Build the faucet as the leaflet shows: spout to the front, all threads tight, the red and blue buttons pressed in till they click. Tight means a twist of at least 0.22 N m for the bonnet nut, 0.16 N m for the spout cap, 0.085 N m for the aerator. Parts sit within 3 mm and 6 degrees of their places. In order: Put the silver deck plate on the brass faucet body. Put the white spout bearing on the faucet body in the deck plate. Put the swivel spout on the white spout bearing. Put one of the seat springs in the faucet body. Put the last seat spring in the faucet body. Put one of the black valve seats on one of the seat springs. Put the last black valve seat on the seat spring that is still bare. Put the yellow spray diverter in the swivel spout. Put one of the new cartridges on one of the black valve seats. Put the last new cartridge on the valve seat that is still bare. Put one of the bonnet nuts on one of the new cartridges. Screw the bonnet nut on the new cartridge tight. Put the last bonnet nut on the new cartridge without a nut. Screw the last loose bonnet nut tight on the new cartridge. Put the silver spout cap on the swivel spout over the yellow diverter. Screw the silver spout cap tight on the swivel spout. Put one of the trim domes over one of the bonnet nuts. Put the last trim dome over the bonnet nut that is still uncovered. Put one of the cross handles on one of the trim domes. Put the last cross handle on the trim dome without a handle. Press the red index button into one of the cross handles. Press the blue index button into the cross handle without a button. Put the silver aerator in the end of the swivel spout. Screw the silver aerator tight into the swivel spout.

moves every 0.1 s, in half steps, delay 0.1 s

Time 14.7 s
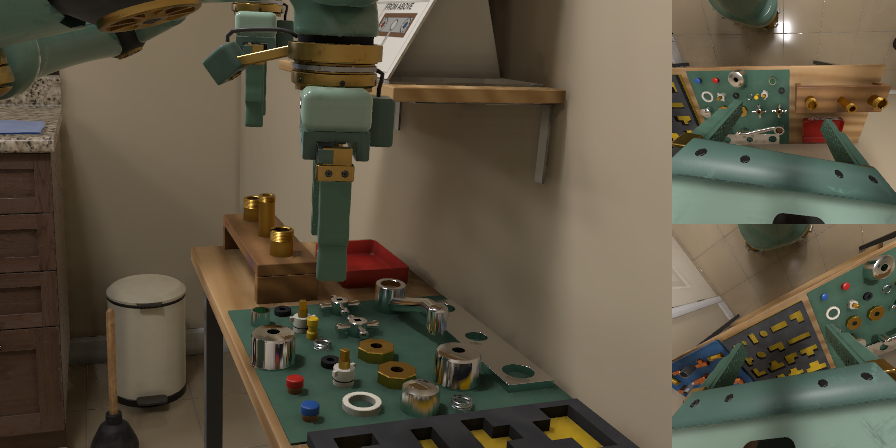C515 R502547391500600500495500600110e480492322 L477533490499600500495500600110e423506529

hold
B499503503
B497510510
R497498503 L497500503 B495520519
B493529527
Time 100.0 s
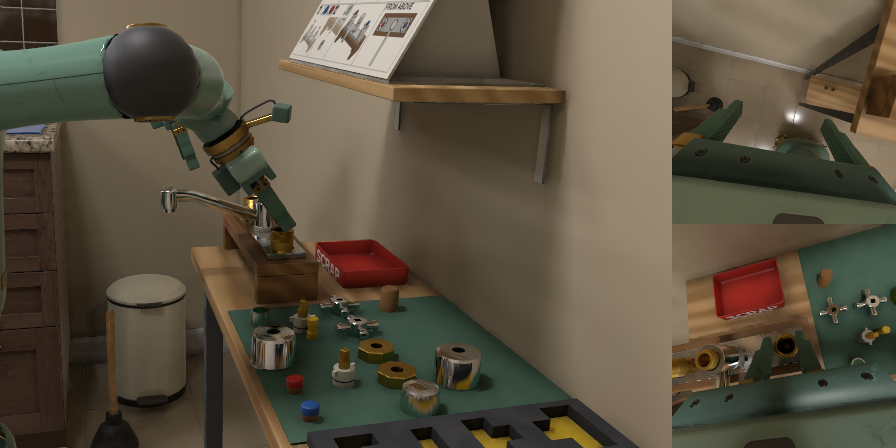C515 R487574514555582517529500404032e457516434 L434572618532594509528499404110e358541652

R500480500
R500474492500506500500
R503474480500512500500
R508484464500522500500
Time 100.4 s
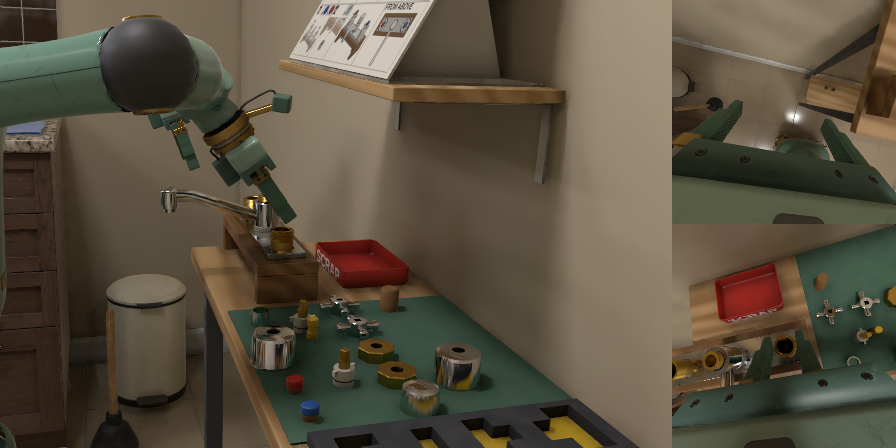C515 R488570513555582515526500404032e456514434 L434572618533594509528499404110e358541652

R515502444500532500500
R519516430500544500500
R519526424500554500500e495498491
R519530424500560500496
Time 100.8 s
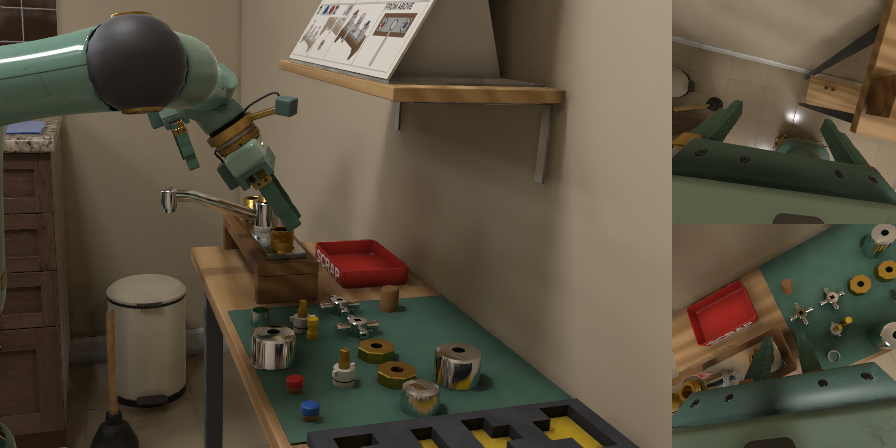C515 R491571500557582500499500400032e455513430 L434572617533594509528499404110e358541652

R517530424500562500500
R517536424498562501500
R517540424498560501500
R515538429500554500500
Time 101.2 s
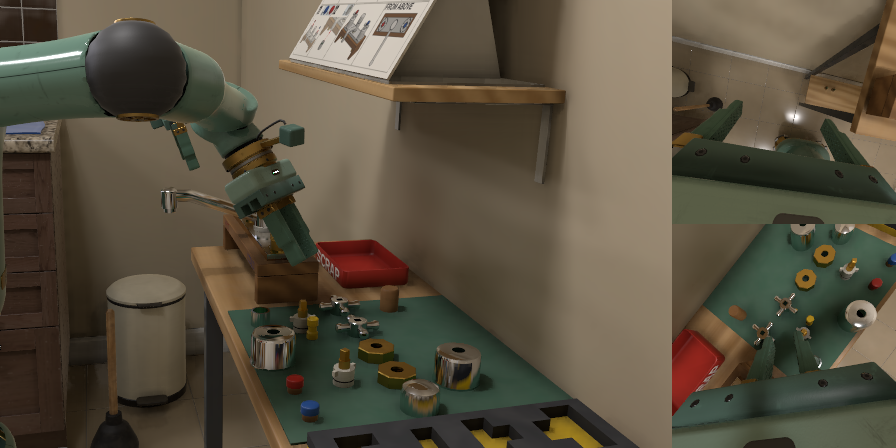C515 R496579483551582474454500411028e455515429 L434572618532594509528499404110e358541652

R512538434500546500500
R510532449500534500500
R507526467500520500500
R503516482500510500500
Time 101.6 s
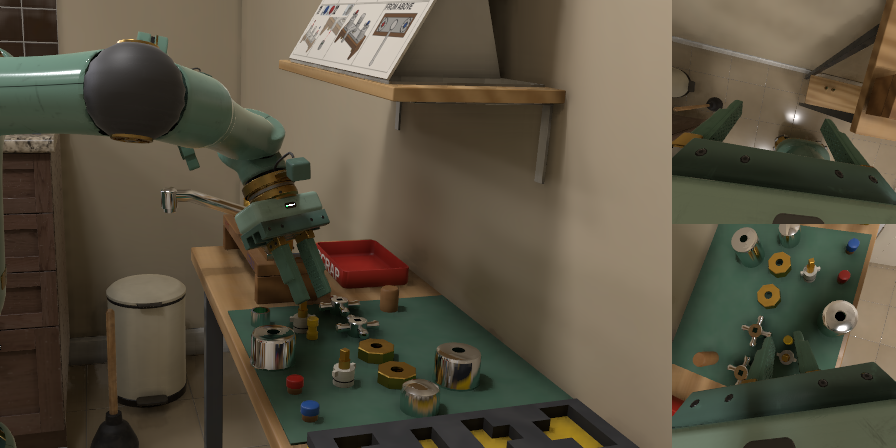C515 R499587470540582460429500430028e455520427 L434572617533594509528499404110e358541652

R500506494
R499500498
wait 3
R500500500500502500500
hold
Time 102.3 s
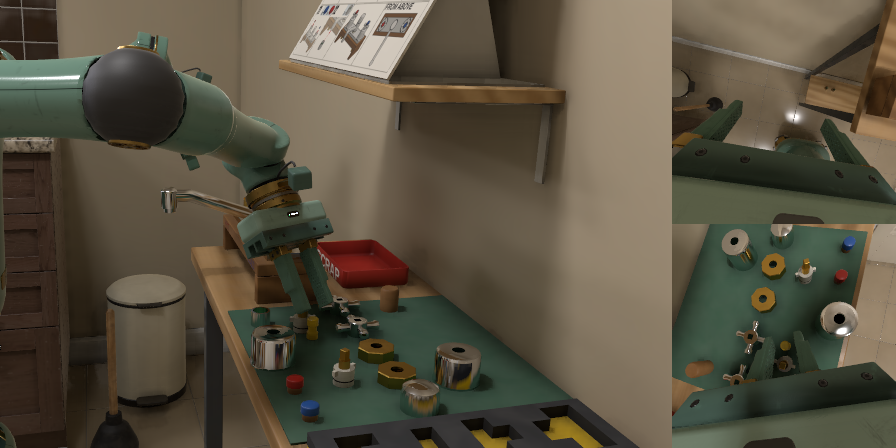C515 R499589469539582459427500432028e455521427 L434572618532594509528499404110e358541652

R498498501
hold
hold
R500508500498498499500
R500516500e504498507
